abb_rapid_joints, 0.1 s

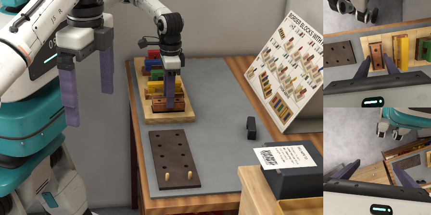R joints 111 40 -67 111 121 -116 82, 334 -164 1154, 0 0 -100, 0 100 0, 128. L joints 94 89 -101 131 -95 84 -108, 309 361 885, 0 0 -100, -48 88 0, 49. Torso joints 352. Base. Camera 735 -833 1591, -31 81 -50, 93 36 2
T_ROB_R: MoveAbsJ [110.9,39.8,-67.2,111.4,121.0,-115.6,82.1], vmax, fine, tool0;
T_ROB_R: g_MoveTo 128.0;
T_ROB_L: MoveAbsJ [93.9,88.7,-101.3,131.5,-94.7,84.3,-108.3], vmax, fine, tool0;
T_ROB_L: g_MoveTo 49.5;
Set_torso [352.5];
Set_base [0.0,0.0,0.0];

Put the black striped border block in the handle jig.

T_ROB_L: MoveAbsJ [93.1,88.7,-101.8,131.4,-95.7,83.4,-108.3], vmax, fine, tool0;
T_ROB_L: g_MoveTo 40.0;
